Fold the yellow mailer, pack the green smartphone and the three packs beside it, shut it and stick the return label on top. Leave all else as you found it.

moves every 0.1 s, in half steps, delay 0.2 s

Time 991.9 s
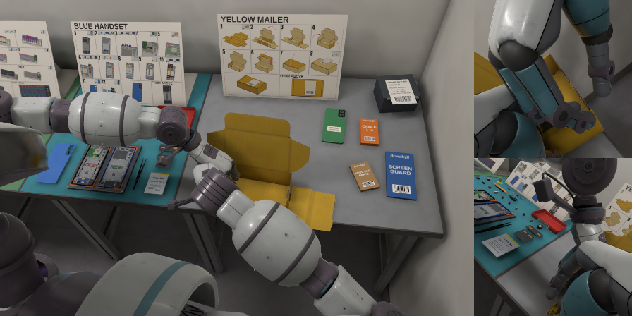C553 R460723388490600502486497599022t521536653i530579654m506578655e554703290 L465737409497600501403497524005t521453651i530429653m506428653e334652410

R516486499496496500500m499518505
R526482496498490498500m499512503
R538482497502482496500 Lt502488496
R544484498506474496500m499501499
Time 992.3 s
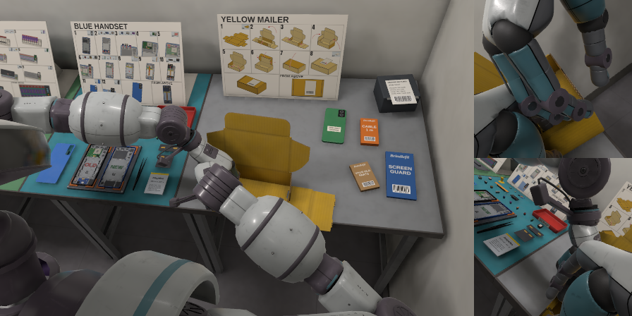C553 R463720387491600499483499598031t521536653i530580654m506595662e557699291 L465737409497600500403497524005t521454651i530429653m506428653e334651410

R548490502507468493500m499497498 Lt502487496i500509497m500504499
R549496504507466491500m499496497
R549500504505466492500m499495497
R546502502503466494500m499494497
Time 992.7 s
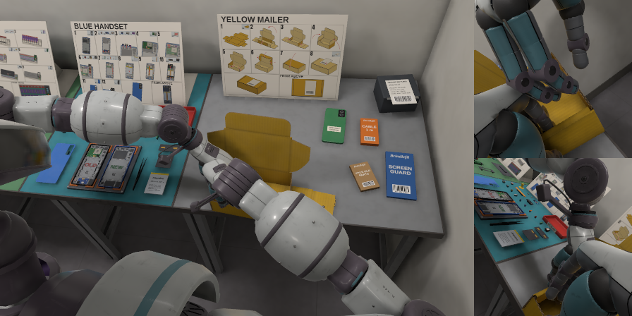C553 R472717386498600504460496591029t521536653i530580654m506591660e568688286 L465737409496600499403496524004t521454651i530429653m506428653e335651410

R548502502505466494500m499492495
R548500502505466492500m500494496
R546500502505466492500m501496498
R544500502505466492500
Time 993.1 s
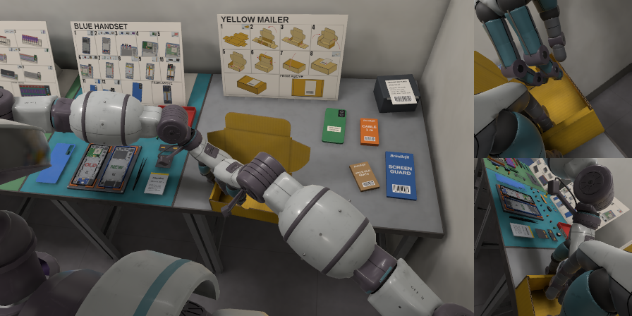C553 R482716386503600508437495577025t521536653i530580654m505582654e575676281 L465737409497600501403497524004t521454651i530430653m506428653e334651410

R544500500505466492500
R544500500505464492500
R548502502505464492500
R553502508505466494500
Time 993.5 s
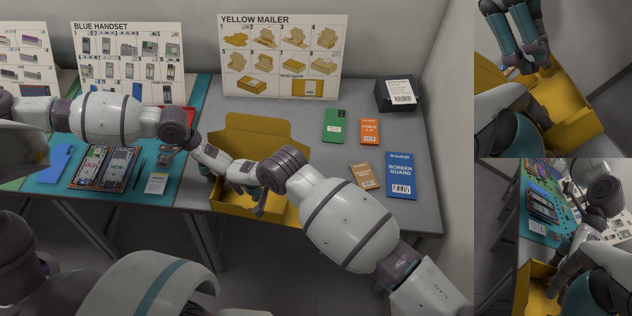C553 R492715387507599515418497558024t521536653i530580654m506581654e580667278 L465737409497600501403497525004t521454651i530430653m506428653e334651410

R566508520504470496500
R577512532502472496500
R582518539500476498500
R576526542500480500500
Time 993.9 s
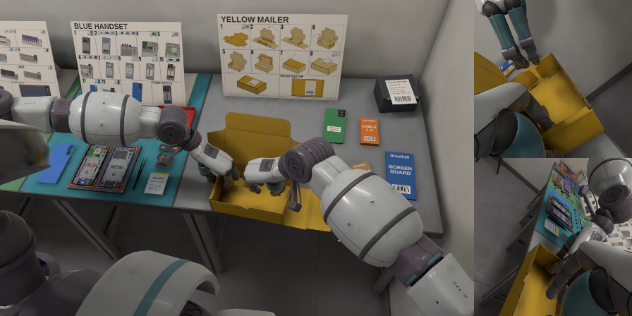C553 R506716390507598520407499536024t521536653i530580654m506580654e582662276 L465737409497600501403497525004t521454651i530430653m506428653e334651410

R555538535500486500500
R532550527
R516558521498498498500
R507556515
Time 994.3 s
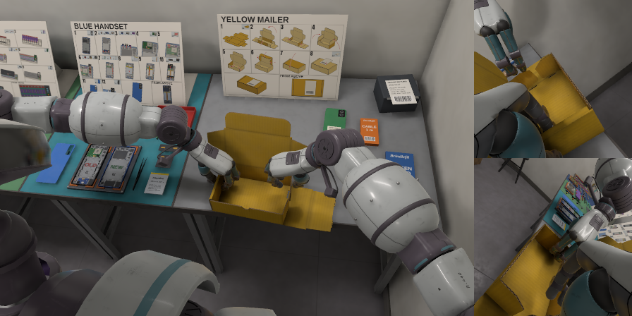C553 R518724398504598521403499526024t521536653i530580654m506580654e581665280 L465737409497600501403497525004t521454651i530430653m506428653e334651410

R503536510
hold
hold
Rt500501500i500499500m500499500
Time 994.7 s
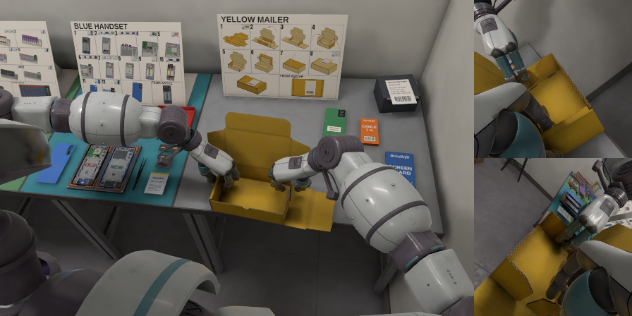C553 R519731400505598520403499526024t521536653i530580654m506580654e579669282 L465737409497600501403497525004t521454651i530430653m506428653e334651410

Rt500505500i500496500m500496500
hold
Rt500505500i500496500m500496500
Rt500504500i500496500m500496500
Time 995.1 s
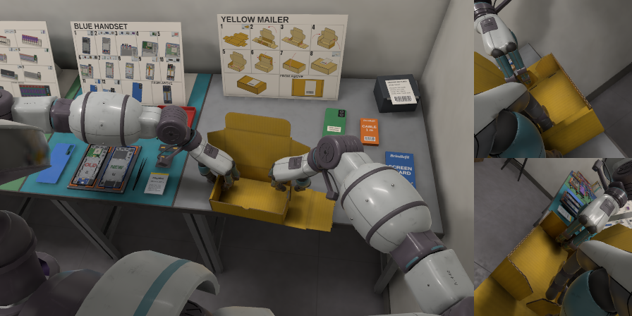C553 R519731400505598520403500526017t521540653i530577654m506577654e579669282 L465737409497600501403497525004t521454651i530430653m506428653e334651410

Rt500504500i500496500m500496500
Rt500504500i500496500m500496500
Rt500504500i500496500m500496500
Rt500504500i500496500m500496500
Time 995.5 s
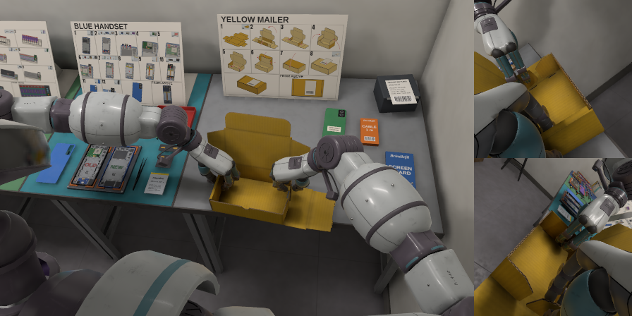C553 R519731400505598520403500526008t521544653i530573654m506573654e579669282 L465737409497600501403497525004t521454651i530430653m506428653e334651410

Rt500505500i500495500m500496500 Lt501487496i499508498m500504498
Rt500503500i500495500m500499500
Rt500501500i500497500
Rt501509497i500496498m500497499
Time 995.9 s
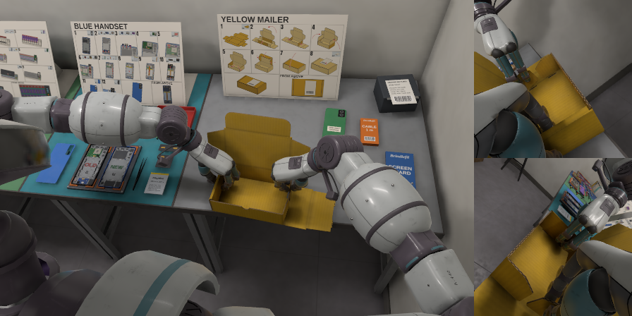C553 R519731400505598520403500526001t522548654i530568655m506570655e579669282 L465737409497600501403497525004t521454651i529429654m506428653e334652410

Rt502518493i499491495m500494497
Rt503524490i499487494m501492496
hold
Ri499486494
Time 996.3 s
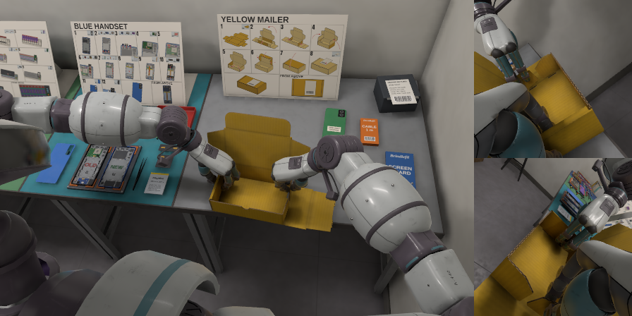C553 R519731400505598520403500526000t522550653i530567654m506569654e579669282 L465737409497600501403497525004t521454652i529429654m506429653e334652410

Rt502521492
Rm500492497
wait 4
R500504500504500500500t503525489i500483493m500491495
R500506496508500497500t504531485i500479490m500488494e507490485
R499506494510500497500t505532485i500478490
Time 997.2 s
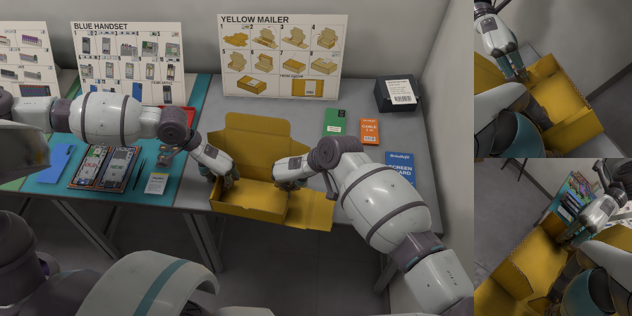C553 R519731400505598521403499526000t521550653i529567654m506569654e579669281 L465737409497600501403497525004t521454652i529429654m506428653e334652410

R500508496510500497500
R499510494510500497500
R497510494510500497500t504533484i494481491
R496512494510500497500
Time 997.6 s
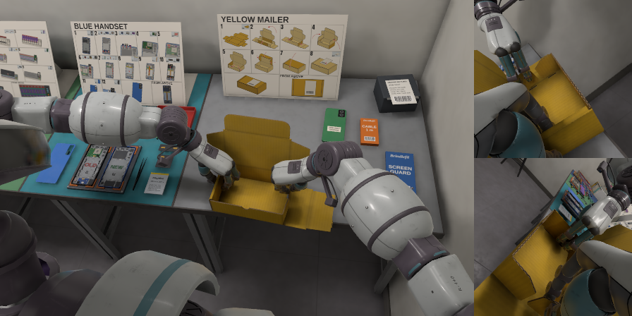C553 R519732399507596528403500526000t521550653i537565654m505569654e580667277 L465737409497600501403497525004t521454652i529429654m506428653e334652410

R497512494508500499500
R498510496504500500500t506534484
hold
hold
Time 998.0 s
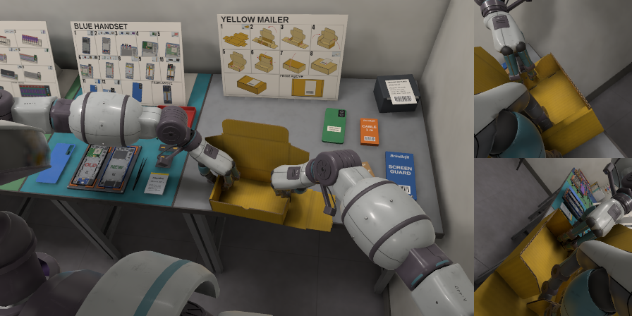C553 R519733398509594534404499526000t521549653i539564653m505569654e581666274 L465737409497600501403497525004t521454652i529429654m506428653e334652410

Ri490482491m502488494 Lt502484495i500511496m501505498
Lt503473489i500518492m501509496
Rt507535484i490481490 Lt503472488i500519492
Rt505527489i491482491m500491496 Lt503471488i500520492m500510496
Rt502509497i497495498m500497499
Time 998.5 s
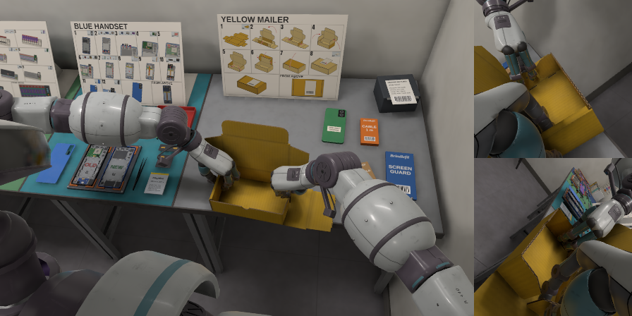C553 R519733398509593534404499526000t521549653i538564653m506568654e581666274 L465737409497600501403497525003t521453651i530430653m506429653e334652410

Rt501499500i505499500m499500500
Rt501499500m500501500
Rt501499500i503500500m500501500
Ri502501500m500501500
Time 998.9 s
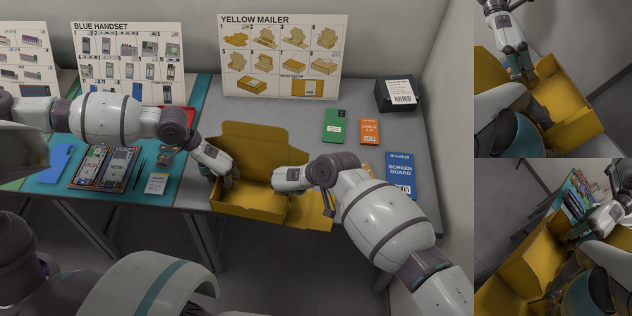C553 R519733398509594534403499526000t520547653i536566654m505569654e581666274 L465737409498600501403497524003t521453652i531430654m506429653e334652410

Rt501497500i499505500m500504500
Rt501493500i496510500m500507500
Rt501489499i495512500m500510500
Rt500491500i496511501m500509500
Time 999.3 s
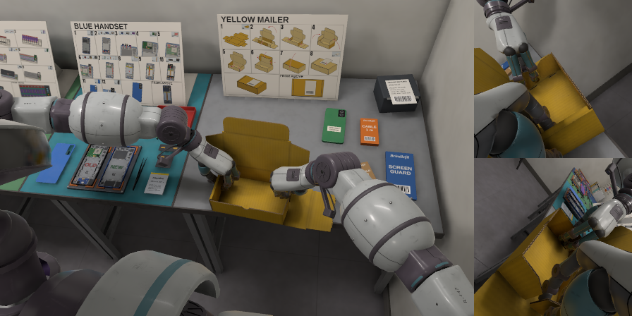C553 R519734398509594534403500526005t521545653i538569654m505572654e581666274 L465737409498600501403497524003t521453652i531430654m506429653e334652410

Ri497506501m500504500
Ri497503500
hold
Ri498500500
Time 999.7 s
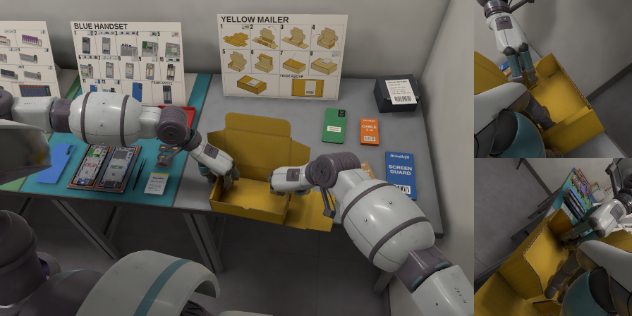C553 R519734398509594534403500526025t521535653i532581655m505581654e581666274 L465737409498600501403497524003t521453652i531430654m506429653e334652410

R500498500
R497478494494502501500
R497454488488504503500
R495440484484510505500
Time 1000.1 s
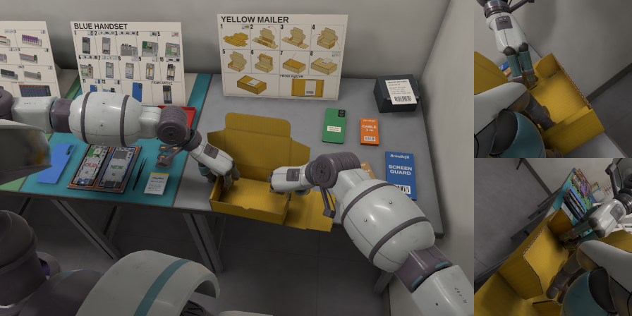C553 R519733398509594533403500526026t521534653i530581655m505581654e581665274 L465737409498600501403497524003t521453652i531430654m506429653e334652410

R486440481483516508500t500502500i500499500m500499500 Lt504471487i498520491
R476448480481522508500t501504499i500498499
R466460479481528508500t500501500i500499500
R454474480485532509500t500503500i500498500
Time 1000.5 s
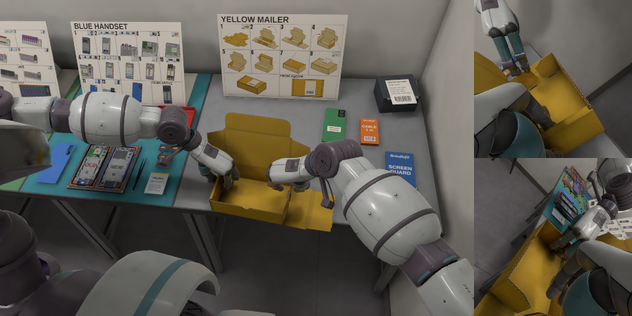C553 R516720393507597522406499535024t521535653i530580655m505580654e583661274 L465737409498600501403497524003t521453652i532430654m506429653e334652410

R442488479487532509500t501507498i500496499m500498499
R438494479489532509500t500499500i500501500m500500501
R438494481491534509500i500502501m500500501
R438494481491534509500
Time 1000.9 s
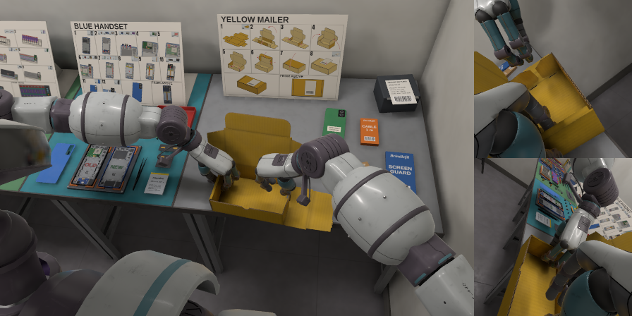C553 R505715388504600509418499557017t522541652i530577654m505579654e583662275 L465737409498600501403497524003t522453652i532430654m506429653e334652410

R436494481491534509500e491520513
R437496485491534509500
R437498489491534509500
R438500497495534506500
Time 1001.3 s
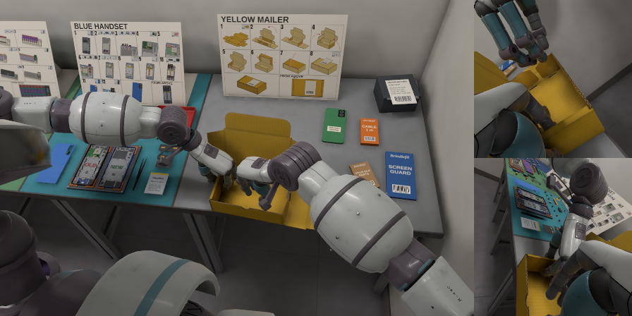C553 R491714384499600501435499576023t521536653i530580655m505580655e580667277 L465737409498600501403497524003t522453652i532430654m506429653e334652410

R438502505497536506500
R437504509497536506500
R437506511497534506500
R441510513498532504500
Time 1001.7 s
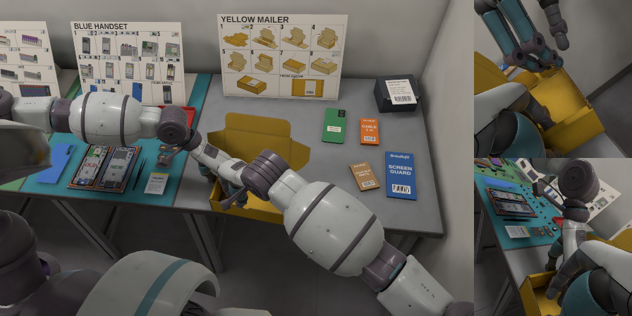C553 R477714383493600498458499591023t521536653i530580655m505580655e573679284 L465737409498600501403497524003t522453652i532430654m506429653e334652410

R445514515500528502500
R451520516500524500500
R459524516500520500500
R475518510500512500500
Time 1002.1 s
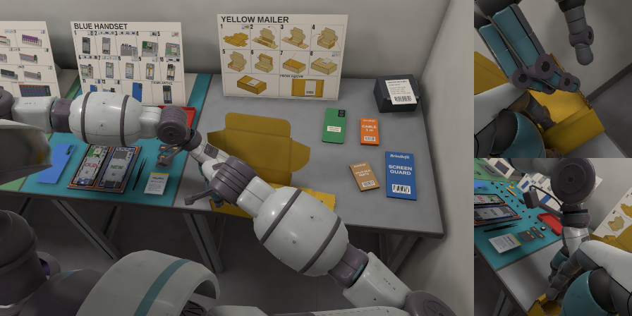C553 R464717386489599498480499598023t521536653i530580655m505579655e562693293 L465737409498600501403497524003t522453652i532430654m506429653e334652410

Rm500502500
R500502502
hold
R500502502502500500500m501501500
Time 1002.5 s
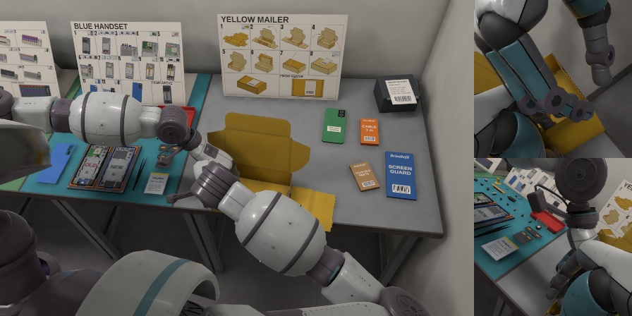C553 R460719388489599499488499599023t521536653i530580655m505579655e558697295 L465737409498600501403498524003t522453652i532430654m506429653e334652410

R503508508510500501500
R503514510518502502500e507502465 Li497521490
R505518508516502503500
R504522506508500501500
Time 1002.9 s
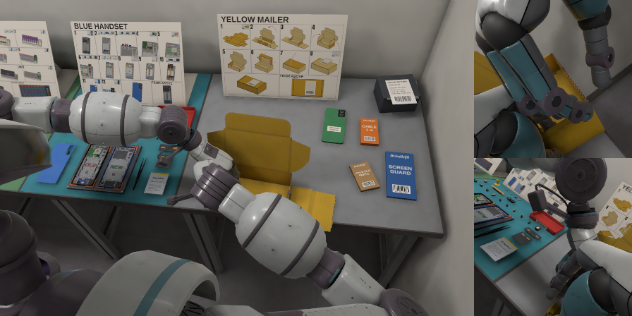C553 R460720389488599505488494599023t521536653i530580655m507579654e559698291 L465737409498600500403498524003t522453652i532430654m506429653e334652410

R503524506m499502500 Li500520491
R501526506500502500500
R500528502
R502534502m499504502
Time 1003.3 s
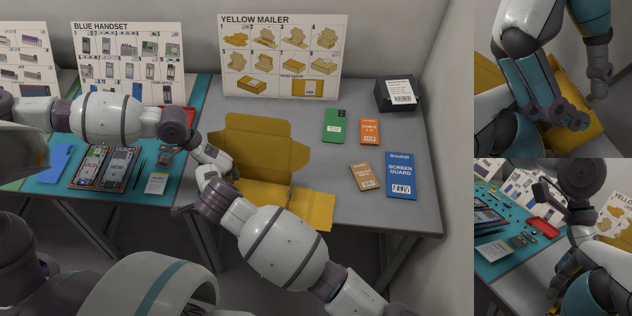C553 R460723390488599512488487598022t521536653i530580655m506578653e558699287 L465737409497600500403497525003t521453652i528430653m506429653e334652410

R502542502m499504503
R502548500492500503500
R504546500m499504505
hold
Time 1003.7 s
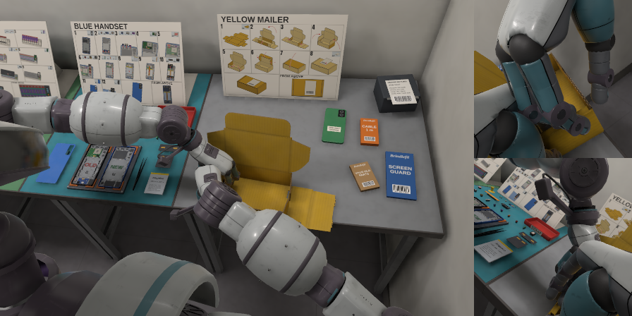C553 R460725391489598515489483598022t521536653i530580655m506577649e558700286 L465737409497600500403497525003t521453651i528430654m506429653e334652410

Rm499504507
Rm499505508
Rm499505509 Lt504475490i501519492
Rm499506509 Lt503481494i501515494m501508497
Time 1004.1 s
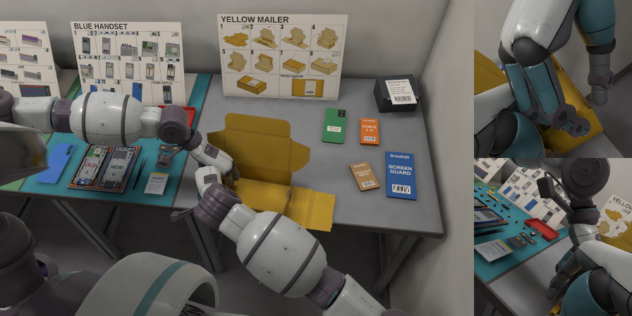C553 R460725391489598516488483598022t521536653i530580655m506577648e558700285 L465737409497600500403497525003t520452651i528429654m506428653e334652410

R504546498m499507510 Lt502487496i500512495m501506497
R502548498m499509510 Lt502490497i499510496m501505498
R502550498 Lt502492498i500508497m500504498
Rm499511510 Lt501493498i500507497
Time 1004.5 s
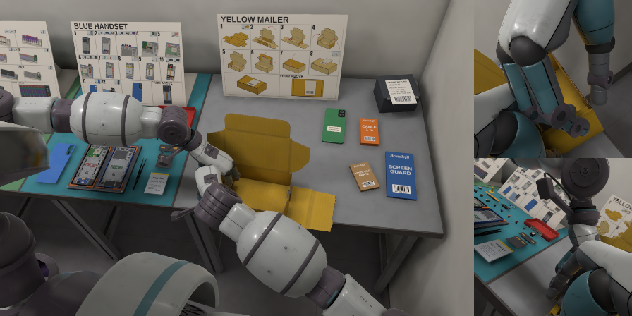C553 R460725391489598516488483598021t521536653i530580655m506575650e558700286 L465737409497600500403497524004t521453652i529429654m506428653e334652410

Lt501494499i500506498m500503499
Lt501495498
Rm499512510 Li500505498m500502499
Rm499512511 Lt501496498
Lt501496499
R502548496m499513511 Li500504499
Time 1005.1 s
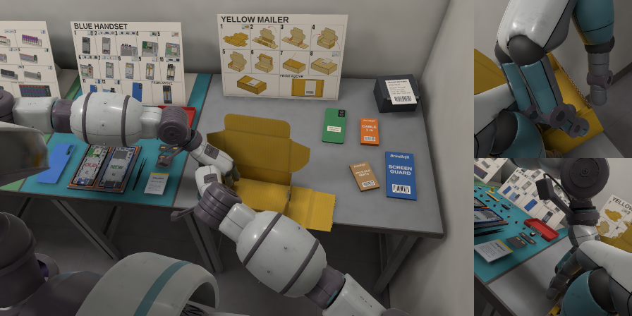C553 R460725391489598516488483598021t521536653i530580655m506575650e558700286 L465738409497600500403497525006t521454652i529429654m506428653e334652410

R502540496m499515511
R502532498 Lm500502500
R502522498m499516509
R502514500m499516508
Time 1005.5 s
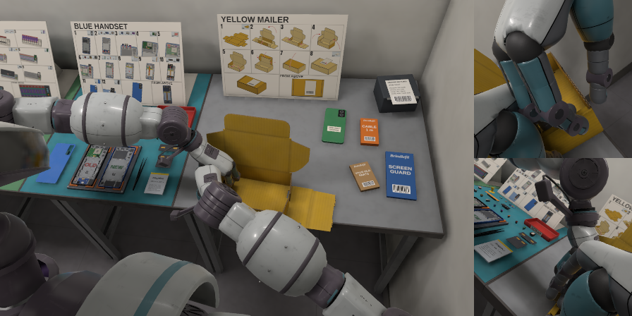C553 R460724390489598515488484598021t521536653i530580655m506575653e558700286 L465738409497600500403497524006t520455652i529429654m506428653e334652410

R502506502m499516507 Lt501496499
R502496502m499516506
R500490500m499515504
R500484500e505488510
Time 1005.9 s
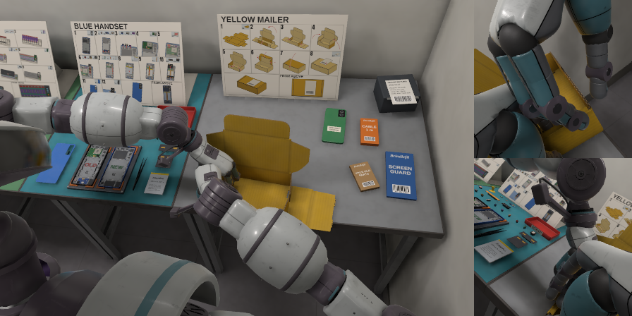C553 R461723390488599512489487598025t521536653i530580655m506583659e558699287 L465738409497600500403497525006t521455652i529429654m506428654e334652410

R500486500m499505499e507488509
Rm500502498e502494504
Rm500500498
hold
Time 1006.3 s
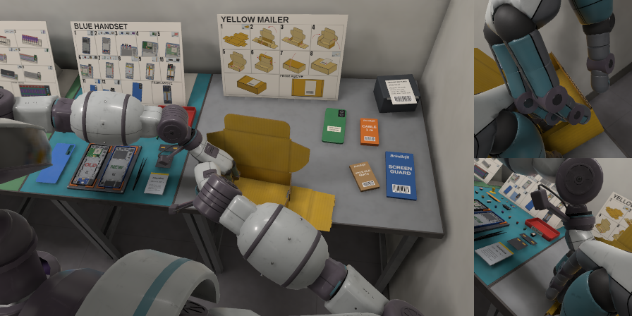C553 R460721389488599511489488599028t521536653i530580655m505588659e559698289 L465737410496600500403497525006t521455652i529429654m506428654e334652410

R506496501t500499500i500501499m500502498 Lt501497499i500503499
R528484496502496498500t500498500i500502499 Lt500499500i500501500m500501500
R555474489504492496500i500502500m499502498 L498506496t500501500i500499500m500499500
R581476489507488493500 L498504496
